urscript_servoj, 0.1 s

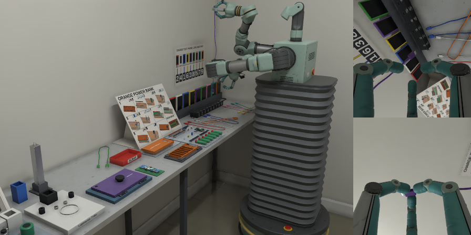R joints 89 -3 -35 116 54 -147 -58, 548 -33 704, 100 0 8, 7 50 -86, 12, tips 0 -13 133, 11 5 132, -15 8 134. L joints 78 7 -89 123 95 -150 165, 482 -31 237, 73 0 -68, -68 0 -73, 36, tips 0 26 132, 23 -13 132, -23 -13 132. Torso joints 386. Base. Camera -467 1975 679, 52 -80 -29, -84 -54 0
servoj([1.5549, -0.0575, -0.6069, 2.0159, 0.9339, -2.5726, -1.0141]) # right
rq_move(234) # right
set_thumb([0.000, -0.013, 0.133]) # right
set_index([0.011, 0.005, 0.132]) # right
set_middle([-0.015, 0.008, 0.134]) # right
servoj([1.3628, 0.1168, -1.5544, 2.1540, 1.6662, -2.6133, 2.8855]) # left
rq_move(191) # left
set_thumb([0.000, 0.026, 0.132]) # left
set_index([0.023, -0.013, 0.132]) # left
set_middle([-0.023, -0.013, 0.132]) # left
set_torso([0.386])
set_base([0.000, 0.000, 0.0000])

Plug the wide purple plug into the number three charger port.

rq_move(254) # right
set_thumb([0.000, -0.006, 0.128]) # right
set_index([0.002, 0.001, 0.126]) # right
set_middle([-0.002, 0.001, 0.126]) # right
rq_move(190) # left
set_index([0.022, -0.013, 0.132]) # left
set_middle([-0.022, -0.013, 0.132]) # left
set_base([0.000, 0.000, 0.0001])
